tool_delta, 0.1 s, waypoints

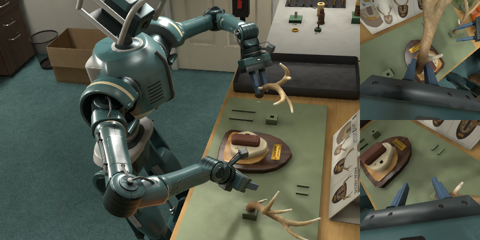R 113 1011 1006, 53 73 44, 64 0 -77, 60. L 203 869 1310, 16 85 -51, -88 -11 -47, 21. Base. Camera 1118, -6 60 80, 100 10 0

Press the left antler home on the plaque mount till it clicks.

R500500500 L504510504493499512479 B500499500
